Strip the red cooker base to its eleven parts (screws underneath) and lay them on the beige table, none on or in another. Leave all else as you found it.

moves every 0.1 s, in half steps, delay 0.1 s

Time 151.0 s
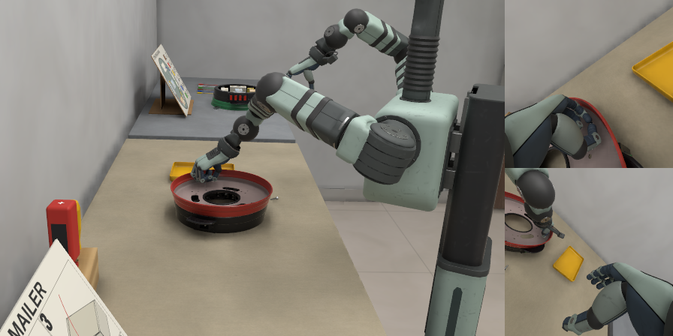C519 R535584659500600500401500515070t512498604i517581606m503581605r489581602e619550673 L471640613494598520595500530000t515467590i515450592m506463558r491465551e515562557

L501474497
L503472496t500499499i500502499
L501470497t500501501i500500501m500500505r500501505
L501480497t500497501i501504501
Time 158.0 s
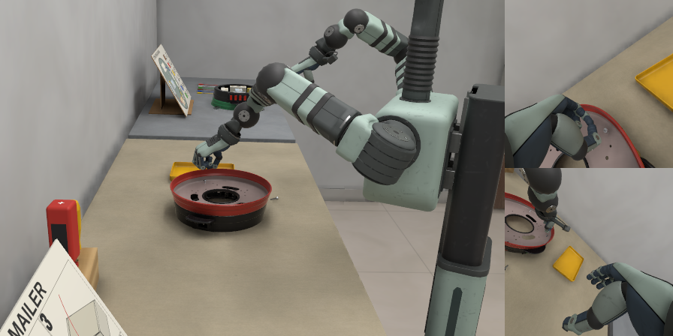C519 R535584659500600500401500515070t512498604i517581606m503581605r489581602e619550673 L471629612494598520596500528000t515468590i516457590m506463555r491465550e515556554

L534478511493530503500t500499500
L537490513491536504500i500502500
L535496514491536504500t500498500
L538500515493536503500
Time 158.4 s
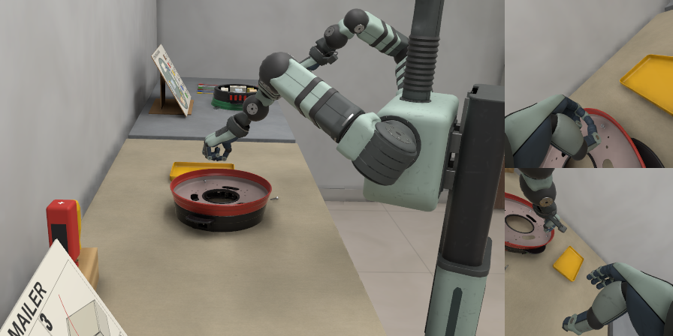C519 R536584659500600500401500515070t512498604i517581606m503581605r489581602e619550673 L478625615495599515600504504000t515468590i516457591m506463556r491465550e516550552

L538498515493536503500i500502499
L537498513491536504500t500498499m500500501
L527498509495526503500
L512500503
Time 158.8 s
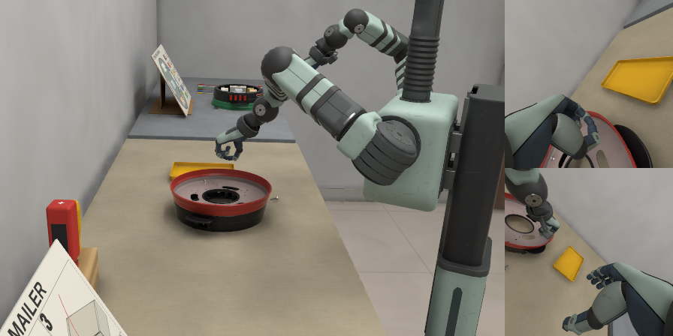C519 R535584659500600500401500515070t512498604i517581606m503581605r489581602e619550673 L486625619496599510597507478000t515467590i516458591m506463556r491465550e517547551

L504500498500502500500r500500501
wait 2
Lt500501503i499498504m500500503
Lt500510510i497484513m499500518r500503509
Lt496527515i498469515m498486538r499497533
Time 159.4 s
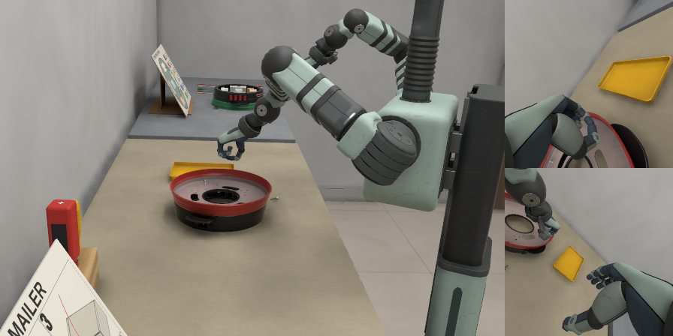C519 R535584659500600500401500515070t512498604i517581606m503581605r489581602e619550673 L487625619496599510597507475000t515467590i516457592m506463557r491465551e518546551

Lt499535512i500463510m497459545r498470550
Lt498533504i502470501m498449532r495446542
Lt500519499i504482498m500459513r497452522
Lt500511498i503492498r501468502
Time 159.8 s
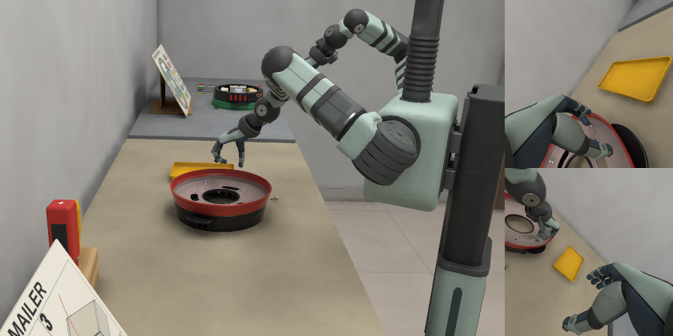C519 R535584659500600500401500515070t512498604i517581606m503581605r489581602e619550673 L486625619496599510597507475071t513503605i515417606m503424606r488432604e518546551

Lm501492499r502486498
Lm500497499
L500496496t500498501i500502501m500500499r501500499
L497478484t500494501i500505501m500505500r500504500
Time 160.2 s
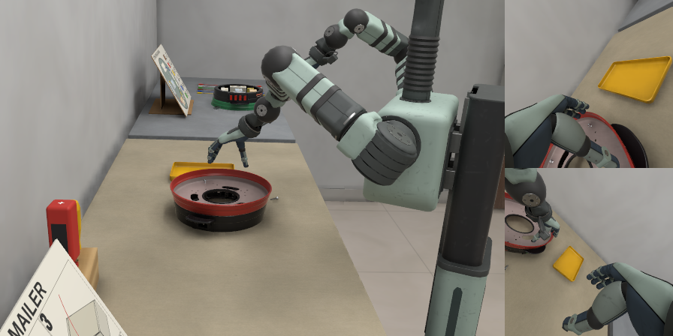C519 R535584659500600500401500515070t512498604i517581606m503581605r489581602e619550673 L486625619496599510597507475081t513510603i517411604m504411605r489411602e518546551

L490456469t500492501r500505500
L482438453t500495501i500505500m500506500r500505500
L477428438500498500500i500503500m500505500r500504500
L471432425499496498500r500503500
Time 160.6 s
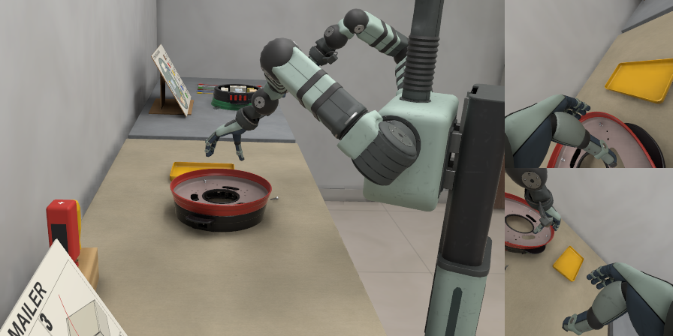C519 R535584659500600500401500515070t512498604i517581606m503581605r489581602e619550673 L484617613496599510597507476076t513504604i517417605m504416605r490416602e516540544

L467442416499494498500
L463456409497492499500
L463468404497490499500i500501500m500501500
L461476403497488499500t500491502i500507501m500503500e486494425
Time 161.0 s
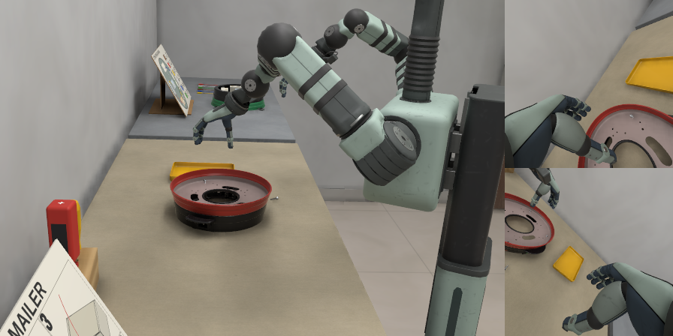C519 R535584659500600500401500515070t512498604i517581606m503581605r489581602e619550673 L477604596496599509598506480072t513503605i517419605m504419605r490419602e515532526

L461478403496488497500t500499500i501500500m499500500
L461478403496490497500t500494500i500503500m500501500
L462480401497490499500t500486500i500507500m500504500
L462480401497488499500t501474499i500515501m500508500
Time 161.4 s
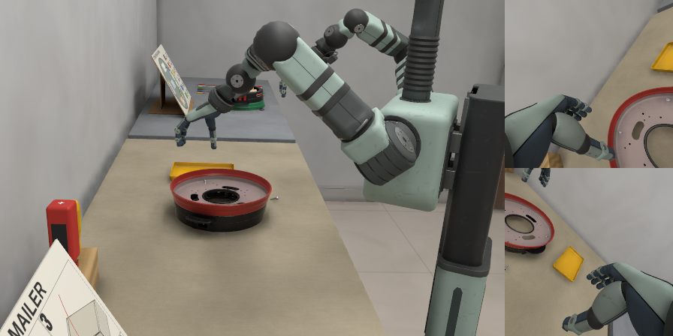C519 R535584659500600500401500515070t512498604i517581606m503581605r489581602e619550673 L468600575497600507599504488066t513500606i518421606m503421605r490419602e513530509

L463478403497488499500t500506499i500496500m500498500
L461478403497488499500i500491499
L460480402496488497500e517500448
L460478402496490497500
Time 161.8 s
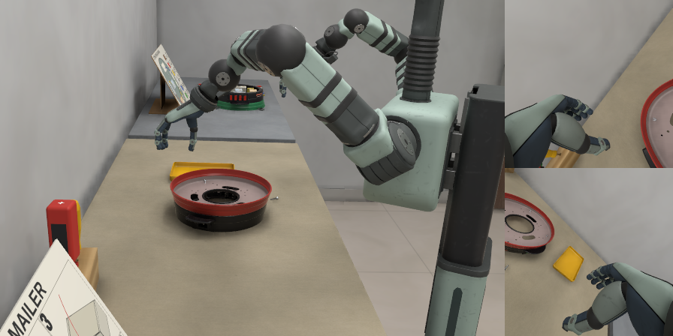C519 R535584659500600500401500515070t512498604i517581606m503581605r489581602e619550673 L459595553497600505600503497058t513493606i518424606m503422605r490419602e514531494

L463478403497490499500
L463478403497488499500
L461478403497488499500
L461482403497490499500
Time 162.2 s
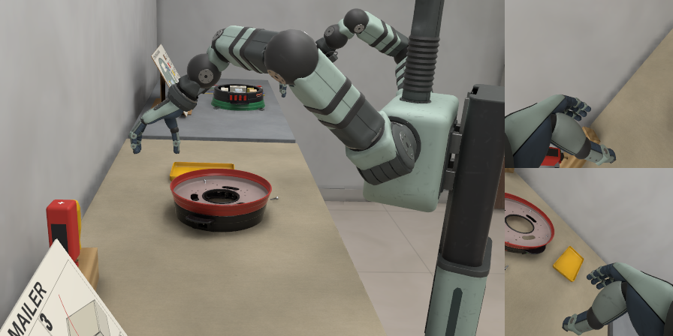C519 R535584659500600500401500515070t512498604i517581606m503581605r489581602e619550673 L450591532499600503600501505070t513502605i517420605m503420605r490419602e518532482

L463484403497490499500
L463486403497492499500
L461490403497494499500
L461494403
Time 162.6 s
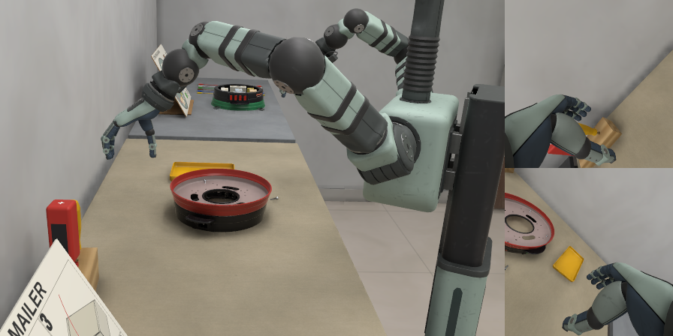C519 R535584659500600500401500515070t512498604i517581606m503581605r489581602e619550673 L441587510500600501599500512070t513502605i517420605m503420605r490419602e520534475

L463498403500496500500e494524478
L463502403
L461504403
L463504409
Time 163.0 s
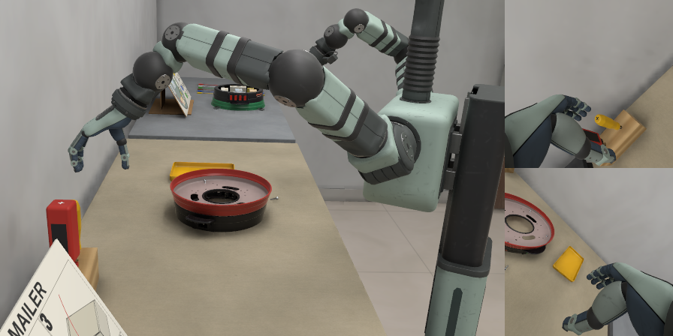C519 R535584659500600500401500515070t512498604i517581606m503581605r489581602e619550673 L432587489501600501599499515070t513502605i517420605m503420605r490419602e519539471

L469504420
L478502440
L486500462
L494500483
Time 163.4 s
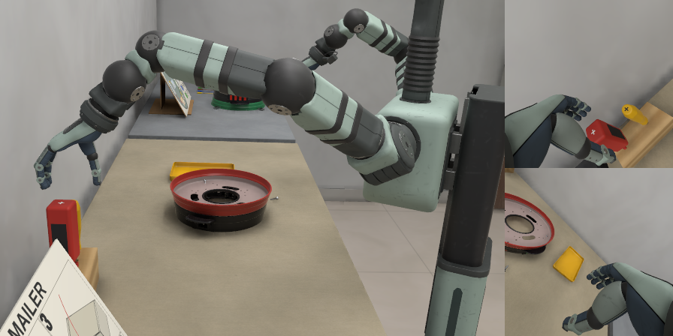C519 R535584659500600500401500515070t512498604i517581606m503581605r489581602e619550673 L424588471501600500599499515070t513502605i517420605m503420605r490419602e516542472

L500498496
hold
hold
hold
hold
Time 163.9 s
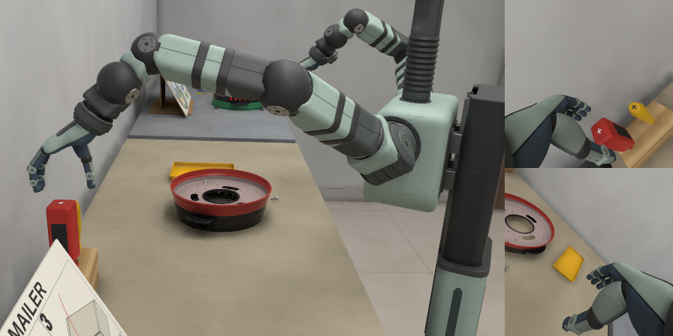C519 R535584659500600500401500515070t512498604i517581606m503581605r489581602e619550673 L423588469500600500599500515070t513502605i517420605m503420605r490419602e515542472

hold
L504498503
hold
L505498502
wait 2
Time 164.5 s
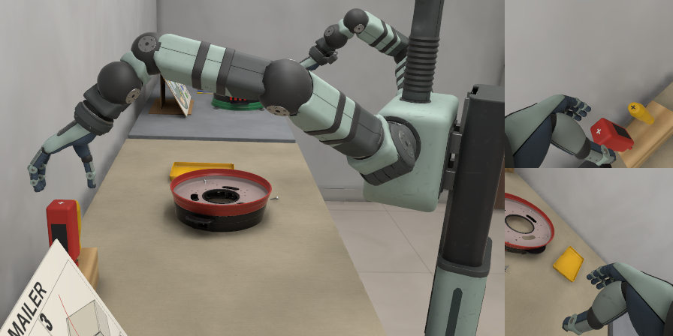C519 R535584659500600500401500515070t512498604i517581606m503581605r489581602e619550673 L423588469500600500599500515070t513502605i517420605m503420605r490419602e515542472

L496516491500510500500
L488534484500520500500
L491548486500516500500
L497554495
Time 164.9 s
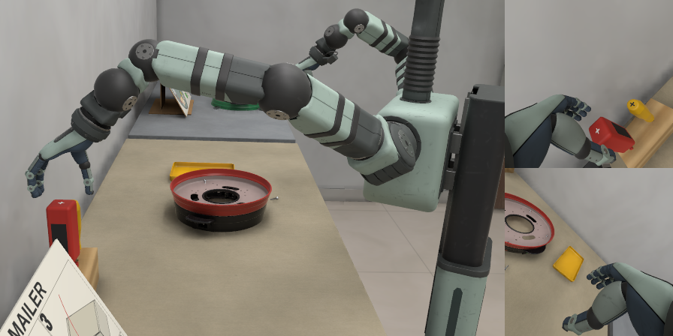C519 R535584659500600500401500515070t512498604i517581606m503581605r489581602e619550673 L422592468501600500600499507070t513502605i517420605m503420605r490419602e514545471

L502554499
L503550501501500502500
L503538501
L502524499
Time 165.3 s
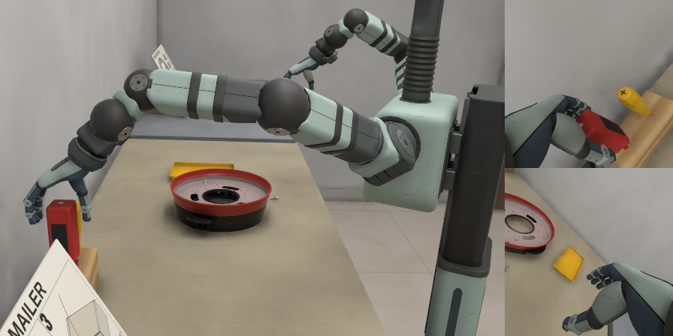C519 R535584659500600500401500515070t512498604i517581606m503581605r489581602e619550673 L421605467500600500600500505070t513502605i517420605m503420605r490419602e514551466

L503512501
hold
hold
hold
